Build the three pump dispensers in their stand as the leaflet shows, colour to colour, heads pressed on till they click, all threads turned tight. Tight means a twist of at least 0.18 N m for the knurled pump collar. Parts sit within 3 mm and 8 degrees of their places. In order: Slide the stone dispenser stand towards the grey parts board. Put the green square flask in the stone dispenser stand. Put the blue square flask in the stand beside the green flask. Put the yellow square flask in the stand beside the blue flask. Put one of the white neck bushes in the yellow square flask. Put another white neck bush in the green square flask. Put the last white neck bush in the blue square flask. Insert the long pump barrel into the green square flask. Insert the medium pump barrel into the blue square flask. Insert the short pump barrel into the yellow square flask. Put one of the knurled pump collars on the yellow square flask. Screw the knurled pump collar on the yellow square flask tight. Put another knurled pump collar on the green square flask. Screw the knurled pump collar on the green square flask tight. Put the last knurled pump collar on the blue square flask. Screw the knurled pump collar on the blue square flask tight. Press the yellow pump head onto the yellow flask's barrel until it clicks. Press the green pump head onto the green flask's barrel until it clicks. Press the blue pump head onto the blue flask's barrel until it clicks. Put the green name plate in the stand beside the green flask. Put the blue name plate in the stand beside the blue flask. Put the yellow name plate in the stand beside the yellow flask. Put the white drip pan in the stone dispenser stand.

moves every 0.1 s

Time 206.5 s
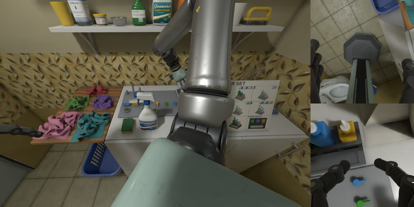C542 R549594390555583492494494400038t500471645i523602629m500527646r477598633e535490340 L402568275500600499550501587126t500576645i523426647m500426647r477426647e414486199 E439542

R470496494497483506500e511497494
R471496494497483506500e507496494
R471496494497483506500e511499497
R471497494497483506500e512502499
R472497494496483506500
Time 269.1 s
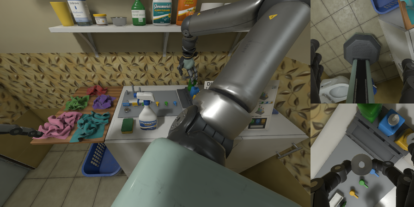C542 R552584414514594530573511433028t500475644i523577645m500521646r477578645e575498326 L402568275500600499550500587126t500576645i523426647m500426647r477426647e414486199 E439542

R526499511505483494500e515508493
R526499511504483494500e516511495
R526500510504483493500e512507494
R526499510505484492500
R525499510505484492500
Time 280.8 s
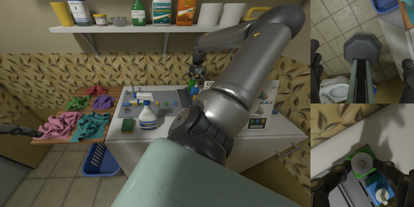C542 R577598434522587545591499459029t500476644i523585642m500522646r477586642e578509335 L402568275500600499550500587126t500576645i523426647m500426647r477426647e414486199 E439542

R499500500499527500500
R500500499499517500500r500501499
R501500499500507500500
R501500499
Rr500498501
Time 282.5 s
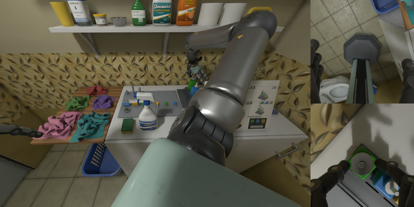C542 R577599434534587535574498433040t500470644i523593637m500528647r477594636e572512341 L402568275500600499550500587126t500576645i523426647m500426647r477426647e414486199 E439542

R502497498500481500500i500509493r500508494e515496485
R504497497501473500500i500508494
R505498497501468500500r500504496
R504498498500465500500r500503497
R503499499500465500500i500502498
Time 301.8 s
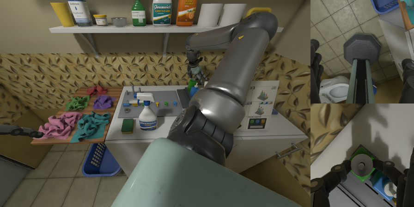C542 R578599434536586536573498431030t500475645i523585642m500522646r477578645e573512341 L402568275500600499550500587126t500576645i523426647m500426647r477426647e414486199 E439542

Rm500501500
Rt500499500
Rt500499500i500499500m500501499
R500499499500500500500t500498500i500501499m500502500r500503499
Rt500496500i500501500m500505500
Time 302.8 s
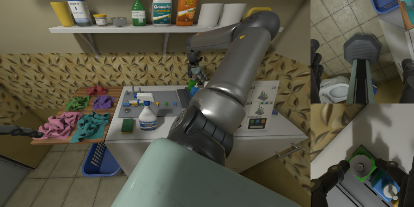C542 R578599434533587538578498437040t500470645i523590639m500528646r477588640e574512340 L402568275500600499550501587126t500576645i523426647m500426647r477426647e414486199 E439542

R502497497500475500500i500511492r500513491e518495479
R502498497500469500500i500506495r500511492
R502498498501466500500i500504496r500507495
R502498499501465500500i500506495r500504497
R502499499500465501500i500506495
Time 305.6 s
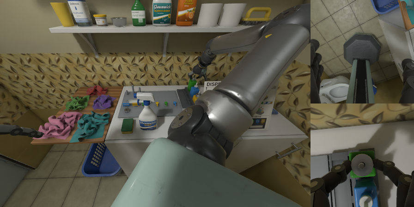C542 R578599434502587550600498500029t500476644i523590639m500522646r477589640e584509327 L402568275500600499550500587126t500576645i523426647m500426647r477426647e413486199 E439542

R498499499500535500500i500497502r500495503e488504519
R499500500500535500500r500494503
R499500500500534500500
R499500499500530500500
R499500499500524500500r500496502
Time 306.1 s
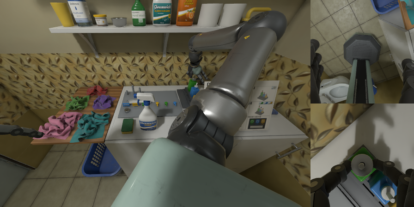C542 R578599434533586538578498437029t500476644i523587641m500522646r477581644e576512339 L402568275500600499550500587126t500576645i523426647m500426647r477426647e414486199 E439542

R500500499500514500500
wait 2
Rt500506499m500491498
Rt500502500m500497500
Rt500499500m500501500r500501500
hold
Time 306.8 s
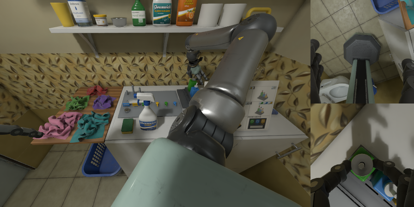C542 R578599434536586535573498431031t500475645i523587641m500523647r477578645e573513342 L402568275500600499550500587126t500576645i523426647m500426647r477426647e414486199 E439542

Rt500499500m500501500
Rt500499500
Rt500497500m500503500
Rt500496500
hold
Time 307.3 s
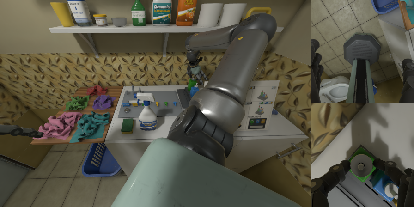C542 R578600434536586535573498431036t500472645i523587641m500526646r477579645e573513342 L402568275500600499550500587126t500576645i523426647m500426647r477426647e413486199 E439542

Rt500499500
R501498499500497500500i500506496m500501500r500508495
R501497498500488500500i500508494m500501500r500512493
R501496497500479500500t500499500m500501500r500513492
R502496497500471500500i500504497m500501500r500513491
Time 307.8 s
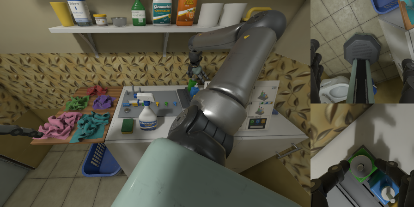C542 R578599434530587540583497445039t500470645i523592638m500527646r477589639e577511337 L402568275500600499550500587126t500576645i523426647m500426647r477426647e414486199 E439542

R503498497500467501500i500511491r500512491
R503499497500466501500r500509493
R502499498501465500500i500507494r500506495e517503482
R502499499501464500500i500503497
R503499499500466501500i500502498
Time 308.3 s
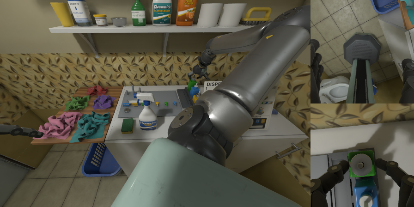C542 R578599434498587550600498507041t500470645i523601631m500528646r477602630e585510326 L402568275500600499550500587126t500576645i523426647m500426647r477426647e413486199 E439542

R503498499500470500500i500503497
R502498499501475500500
R501499499500487500500
hold
hold
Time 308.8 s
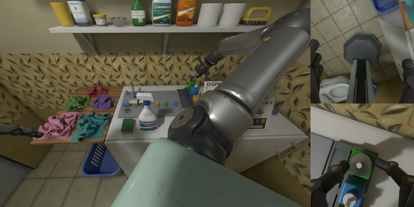C542 R578599434481587546591498541041t500470645i523600631m500528646r477602629e586511326 L402568275500600499550500587126t500576645i523426647m500426647r477426647e413486199 E439542

Ri500502498
Rt500504500m500496500
Rt500505500m500495500
Rt500505500i500503497
Rt500505500m500495500
Rt500501500m500495500
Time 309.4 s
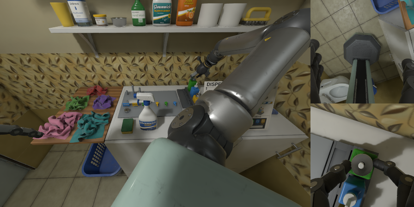C542 R578599434481587546591498541032t500474645i523599632m500524647r477602629e586511326 L402568275500600499550500587126t500576645i523426647m500426647r477426647e413486199 E439542

Rt500502499i500503497m500496499
Rt500506498i500501499m500492497r500496503
Rt500510497i500498502m500488496r500494505
R500499498501506501500i500495504r500494505
R499500498501517501500i500494504m500488496r500494505
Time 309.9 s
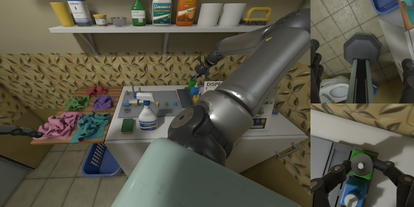C542 R579599434484586548594498534029t500475644i523595636m500522646r477597634e586511326 L402568275500600499550501587126t500576645i523426647m500426647r477426647e413486199 E439542

R498500498500526500500i500494504r500494505
R498500498500532500500i500494504r500493505e496499505
R498500498500534500500i500493504r500493504
R498500498500535500500i500493504r500494504
R498499499500535500500r500494504
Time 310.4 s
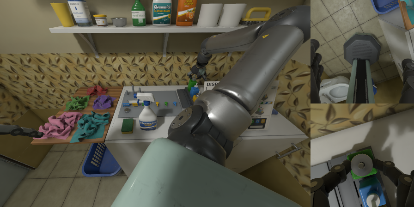C542 R578599434515586548596498473029t500475644i523585642m500522646r477588640e583510329 L402568275500600499550500587126t500576645i523426647m500426647r477426647e413486199 E439542

R498500499500535500500i500495503r500493504
R499500500500532500500i500496502r500497502
R499500499499528500500
R499500499499519500500r500499500
R500500499500508500500i500498501r500501499
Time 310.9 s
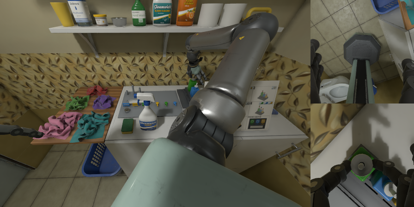C542 R578600434536587535573498431029t500475644i523580644m500522646r477582644e574513341 L402568275500600499550501587126t500576645i523426647m500426647r477426647e414486199 E439542

R501499498r500500499
R502499498500500500500r500498501
hold
R500500499i500499500r500496502
hold
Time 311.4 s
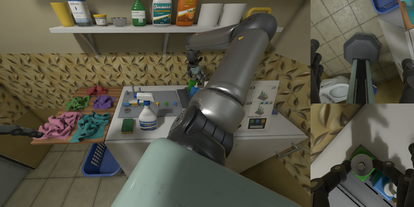C542 R578599434536586535572498431029t500475644i523578645m500522646r477580644e573513342 L402568275500600499550500587126t500576645i523426647m500426647r477426647e414486199 E439542

Rt500504499m500494499r500499500
Rt500499500i500501500m500500501r500502499
Rm500501500
Rt500499500
Rt500499500m500501499
Rt500498500m500501500
Rt500497500m500503500
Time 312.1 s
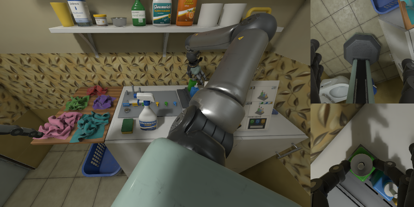C542 R578600434536587535573498431034t500472645i523579645m500524646r477581644e573513342 L402568275500600499550500587126t500576645i523426647m500426647r477426647e413486199 E439542

Rt500497500
Rt500498500
hold
R501498498500493500500i500507496m500501500r500506497e506501495
R501497498500483500500i500513492m500501500r500513492
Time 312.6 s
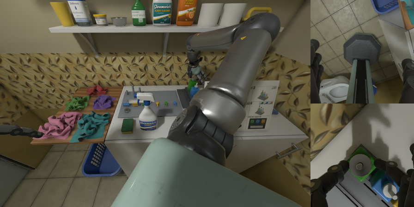C542 R578599434533587538578498437039t500470645i523582643m500527646r477584642e575513340 L402568275500600499550500587126t500576645i523426647m500426647r477426647e414486199 E439542

R502496498501475500500i500517489m500502500r500513491
R502497498501469500500i500513491r500512491
R502498498500466500500i500511492r500510492
R502499498500465500500i500507494r500507495
R502499499500464501500i500505496r500504497
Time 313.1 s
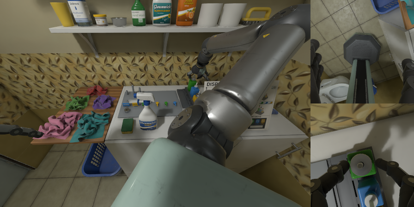C542 R578599434509586549599497486041t500470645i523600631m500529646r477600631e583509329 L402568275500600499550500587126t500576645i523426647m500426647r477426647e413486199 E439542

R502499499500465501500r500502498e512506490
R503498499501467500500r500501499
R503498500501472500500
R502499499500481500500
hold
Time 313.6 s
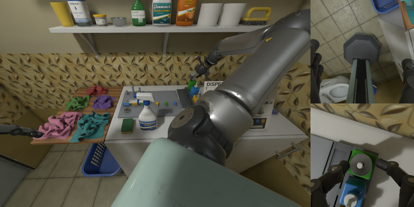C542 R578599434481587546591498541041t500470645i523602629m500529646r477603629e586511326 L402568275500600499550500587126t500576645i523426647m500426647r477426647e413486199 E439542

hold
hold
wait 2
Rt500502500m500498500
Rt500504500m500496500
Rt500504500m500496500
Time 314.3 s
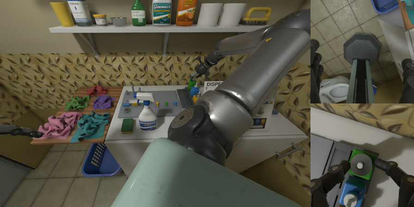C542 R578599434481587546591498541037t500472645i523602629m500526646r477603629e586511326 L402568275500600499550500587126t500576645i523426647m500426647r477426647e413486199 E439542

Rt500504500m500496500
Rt500504500m500496500
Rt500499500m500496500
Rt500502499m500497499
Rt500505499i500496503m500492498r500496504
Rt500510497i500494505m500488496r500494505
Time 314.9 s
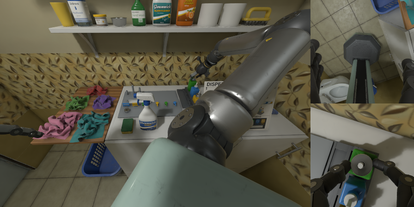C542 R578599434481587546591498541032t500474645i523601630m500523646r477602630e586511326 L402568275500600499550500587126t500576645i523426647m500426647r477426647e413486199 E439542

Rt500509498i500494505r500494505
R500498499500502500500t500509498i500494505m500488497r500494505
R500499498500511500500i500494505m500488496r500494505
R499500498500521500500i500493505r500493505
R498500498500529500500i500493504
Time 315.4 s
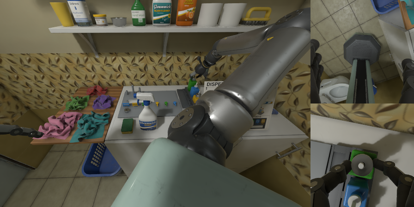C542 R578599434489587549597498525030t500475645i523592638m500523646r477592638e586510326 L402568275500600499550500587126t500576645i523426647m500426647r477426647e413486199 E439542

R498500499500533500500e495501508
R498500499500534500500i500494503r500496503
R499500499500535500500i500493504r500495503
R498500499500535500500
R499500500500535500500i500494503r500499500
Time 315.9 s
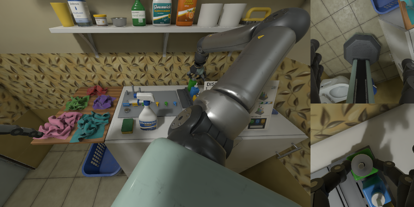C542 R578599434521587546592498462030t500475645i523582643m500523646r477585642e581511333 L402568275500600499550500587126t500576645i523426647m500426647r477426647e413486199 E439542

R499500500500531500500r500499500
R500500499500524500500r500498501
R500500499500513500500i500498501r500496502
hold
R501500498
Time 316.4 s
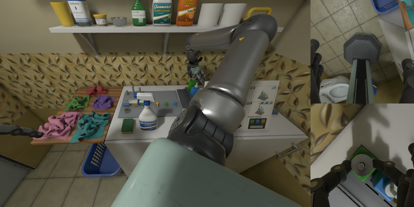C542 R578599434535586536573498432030t500475645i523578645m500523646r477582644e574514341 L402568275500600499550500587126t500576645i523426647m500426647r477426647e414486199 E439542

Rr500497501
hold
Rt500506499m500491498r500499500
Rt500502500m500497500r500502499
Rt500499500m500501500
hold
Rt500499500m500501500
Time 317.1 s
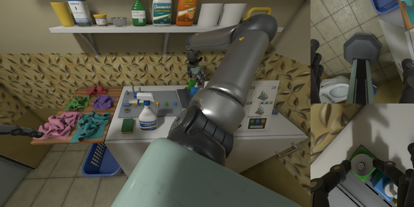C542 R578600434535586536573498432033t500474645i523577645m500524646r477581644e574514342 L402568275500600499550500587126t500576645i523426647m500426647r477426647e414486199 E439542

Rt500499500m500501500
Rt500497500m500503500
hold
hold
Ri500502499r500502499
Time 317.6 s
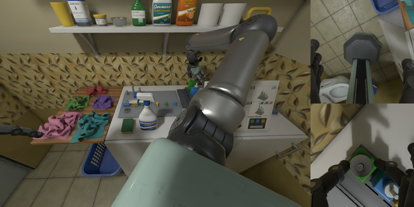C542 R578600434535586536573498432038t500471645i523577645m500527646r477581644e574514341 L402568275500600499550500587126t500576645i523426647m500426647r477426647e414486199 E439542

R501498499500498500500i500513493m500501500r500511494
R501497499500489500500i500514492r500516490
R501497498500479500500i500514492m500501500r500515490
R503497496500471500500i500513491r500511492e520494477
R503497497501466500500i500511492r500507494e522497475
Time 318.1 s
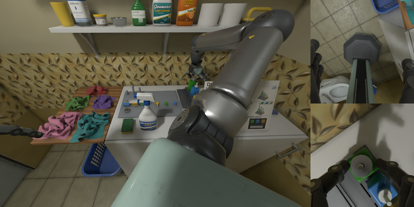C542 R578599434524587544589497455040t500470645i523595635m500528646r477598633e579511335 L402568275500600499550500587126t500576645i523426647m500426647r477426647e414486199 E439542

R503498498501465500500i500506495
R502499498500466500500i500504496
R502499499500465501500
R502499499500465501500i500502498r500502498
R503499499500470500500i500504496
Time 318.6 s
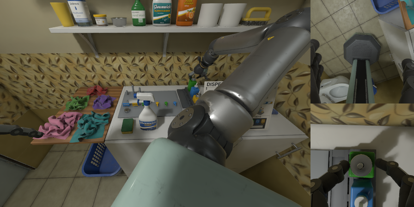C542 R578599434492587549598498520040t500470645i523599632m500528646r477597634e586510326 L402568275500600499550500587126t500576645i523426647m500426647r477426647e413486199 E439542

R502498499501476500500i500504496r500502498
R501499499501486500500i500503497
R501499498
Ri500502498
hold
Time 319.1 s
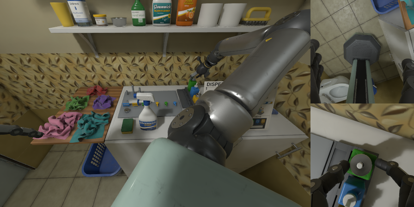C542 R578599434481586547591498542040t500470645i523599632m500528646r477595635e586511326 L402568275500600499550500587126t500576645i523426647m500426647r477426647e413486199 E439542

Rt500502500i500503497m500498500r500507494
Rt500505500m500495500
hold
Rt500505500m500496500
Rt500501500m500496500
Rt500502499m500497499
Rt500505499i500502498m500492498r500501499
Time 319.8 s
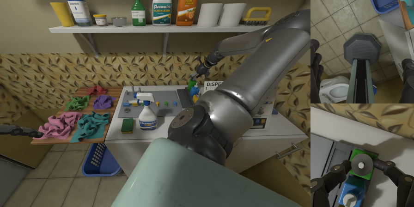C542 R578599434481586547591498541032t500474645i523599633m500524647r477600632e586511326 L402568275500600499550500587126t500576645i523426647m500426647r477426647e413486199 E439542

Rt500509497i500499501m500488496r500497502
R500499499500503500500i500496503m500488496r500494505
R500500498499512501500t500510497i500494504m500488496r500494505
R499500498499522501500t500509498i500494504r500496503
R498500498500529500500i500493504r500496503
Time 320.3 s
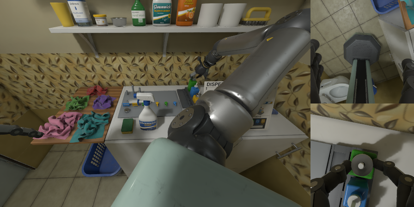C542 R578599434489587548597499525029t500475645i523592638m500522646r477593638e586510326 L402568275500600499550500587126t500576645i523426647m500426647r477426647e413486199 E439542

R498500498500534499500i500493504
R498500499500535500500i500493504
R498500499500535500500i500493504
R499500499499535500500i500493504r500499501
R499500499500534500500
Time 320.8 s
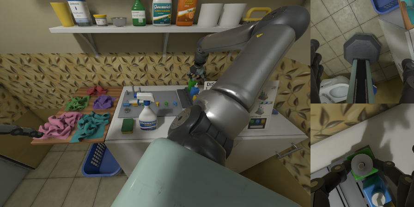C542 R578599434521587545592498461029t500475645i523582643m500522646r477589640e580510333 L402568275500600499550500587126t500576645i523426647m500426647r477426647e414486199 E439542

R499500499500530500500
R499500499500524500500
R500501499500514500500
hold
hold
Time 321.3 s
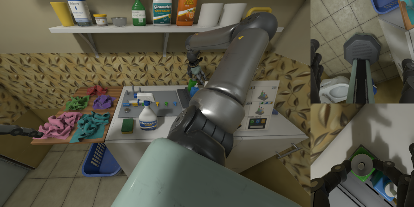C542 R578600434536587535572499431029t500475645i523579645m500522646r477589640e573513341 L402568275500600499550500587126t500576645i523426647m500426647r477426647e414486199 E439542

R501499498500500500500
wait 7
Rt500508497m500489497
Rt500504499m500495499
Rt500499500m500500501
Rm500501500
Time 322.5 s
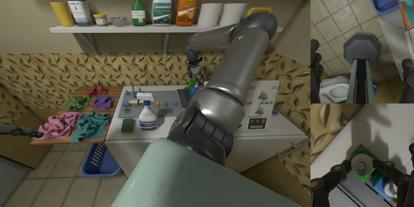C542 R578600434536587535572499431032t500474645i523579645m500524646r477589640e573512341 L402568275500600499550500587126t500576645i523426647m500426647r477426647e414486199 E439542

Rt500499500
Rt500499500m500501499
Rt500498500m500502500
R500498498t500496500m500504500
Rm500502500
Rt500498500
hold
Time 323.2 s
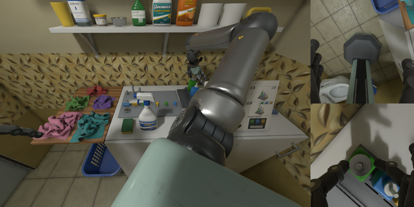C542 R578600434536587535572498431039t500470645i523579645m500527646r477589640e573512341 L402568275500600499550500587126t500576645i523426647m500426647r477426647e414486199 E439542

R501498499500492500500i500506497m500501500r500503498
R502498499500482500500i500513492r500507495
R502498498500474500500i500514492r500510492
R502498497500468500500i500513491m500501501r500508493
R502498497500465500500i500512491r500507494
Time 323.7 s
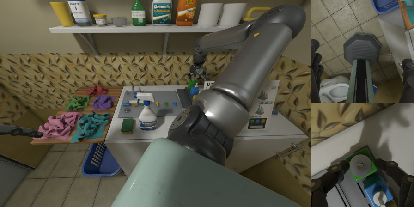C542 R578599434518587546595498468040t500470645i523595636m500528647r477595635e579509333 L402568275500600499550500587126t500576645i523426647m500426647r477426647e413486199 E439542

R502499498500465501500i500505496
R502499499500465501500r500506495
R502499499501465500500i500504496r500507494e512506491
R502499499501468500500r500504496
R502499499500473500500i500504497
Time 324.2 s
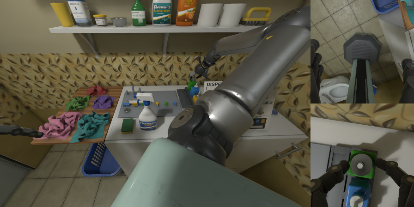C542 R578600434487587548595498530041t500470645i523599633m500528647r477602630e585510326 L402568275500600499550500587126t500576645i523426647m500426647r477426647e413486199 E439542

R502499499500482500500i500502498r500501499
Ri500504496
Ri500502498
hold
Rt500501500m500498500
Rt500504500m500495500
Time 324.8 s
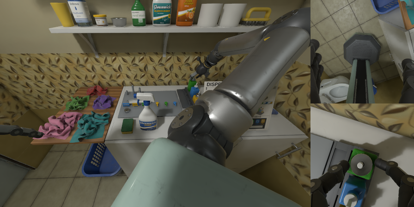C542 R578600434481587546591498541039t500470645i523602629m500527647r477603629e585510327 L402568275500600499550500587126t500576645i523426647m500426647r477426647e413486199 E439542

Rt500505500m500494500
Rt500505500m500494500
Rt500505500m500494500
Rt500501500m500498499
Rt500504499i500498502m500493498r500498502
Rt500507498i500494505m500488496r500494505
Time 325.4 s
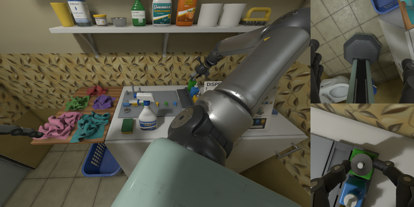C542 R578600434481587546591498540031t500474645i523602629m500522647r477603629e586510327 L402568275500600499550500587126t500576645i523426647m500426647r477426647e413486199 E439542

Rt500509497m500486495r500494505
R500499498500507500500i500494505r500494505
R499500498500517500500t500510497i500494505m500486495r500494505
R498500498501526500500i500493505m500486496r500494505
R498500498500532500500i500493505r500493505
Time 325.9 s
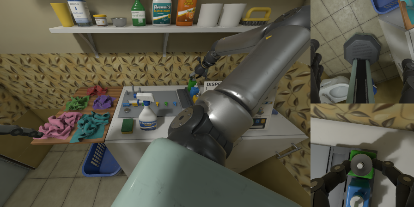C542 R578600434490587549597498524029t500475645i523594636m500521646r477595636e585509326 L402568275500600499550500587126t500576645i523426647m500426647r477426647e413486199 E439542

R498499498500535500500i500493504e492501511
R498500499500535500500i500494504
R498500499500535500500i500495503r500498501
R499499499500535500500i500495503r500498501
R499500500500531500500i500497501r500497501
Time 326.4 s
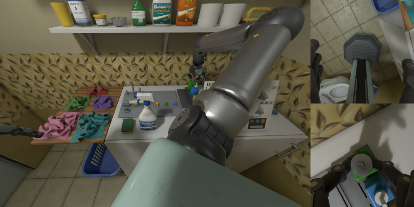C542 R578600434524587544589498454029t500475645i523584643m500521647r477588641e578510335 L402568275500600499550501587126t500576645i523426647m500426647r477426647e414486199 E439542

R499500500500528500500i500498501r500496502
R500500499500518500500i500498501r500496502
R501500498500507500500i500497501r500495503
R501499498
hold
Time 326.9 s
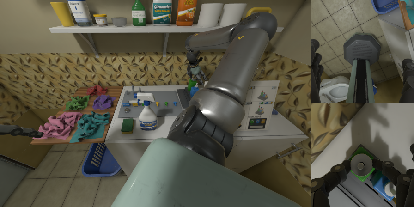C542 R578600434536586535572498431029t500475645i523580644m500521647r477582644e573513342 L402568275500600499550500587126t500576645i523426647m500426647r477426647e414486199 E439542

Rt500508498i500498501m500487496
Rt500504499i500499500m500494498r500500499
Rt500499500i500501500m500500501r500501499
Rm500501500
Rt500499500
Rt500499500m500501500
Rt500498500m500502500
Rt500495500i500504498m500506500r500504498
